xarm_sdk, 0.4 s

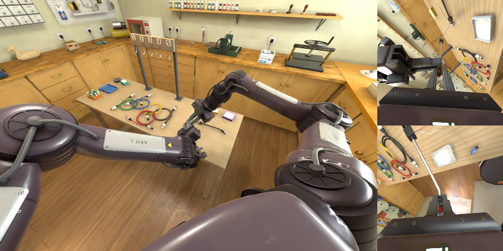R 521 -263 215, 27 57 -78, -91 -13 -40, 11. L 500 -233 227, 87 -44 -21, 20 72 -67, 14. Camera 126 -42 670, 60 -32 -73, -47 -88 0
right.set_servo_cartesian([520.8, -262.8, 214.9, -152.6, 28.6, -68.1])
right.set_gripper_position(88)
left.set_servo_cartesian([499.7, -232.9, 226.7, -107.7, 45.3, -129.4])
left.set_gripper_position(107)

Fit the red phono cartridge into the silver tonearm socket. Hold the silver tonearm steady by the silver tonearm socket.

right.set_servo_cartesian([517.2, -255.9, 221.2, -152.2, 29.3, -67.3])
right.set_gripper_position(0)
left.set_servo_cartesian([503.9, -238.5, 221.3, -108.2, 45.1, -129.9])
left.set_gripper_position(0)
